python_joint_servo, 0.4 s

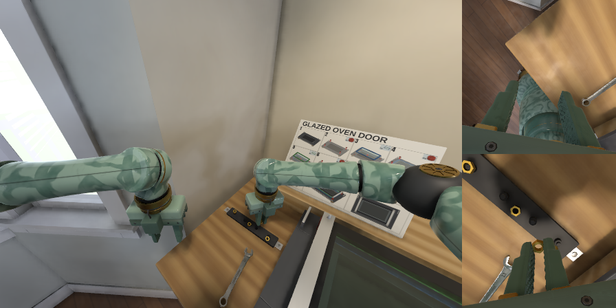R joints 102 23 -105 87 118 -89 74, 545 -104 67, 0 0 -100, 27 -96 0, 12. L joints 105 43 -91 121 128 -109 114, 431 161 159, 0 0 -100, 1 -100 0, 47. Torso joints 246. Base. Head 0 30. Camera 197 0 535, 87 0 -50, 0 -100 0
right.servo_j([1.786, 0.407, -1.834, 1.511, 2.051, -1.560, 1.289])
right.gripper.move(0.012)
left.servo_j([1.834, 0.758, -1.589, 2.112, 2.233, -1.910, 1.982])
left.gripper.move(0.047)
torso.move(0.246)
base.move(0.000, 0.000, 0.000)
head.move(0.002, 0.523)

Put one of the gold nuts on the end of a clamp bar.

right.servo_j([1.957, 0.501, -1.807, 1.602, 2.236, -1.695, 1.334])
right.gripper.move(0.010)
left.servo_j([1.835, 0.756, -1.589, 2.112, 2.234, -1.911, 1.983])
base.move(0.000, 0.000, 0.001)
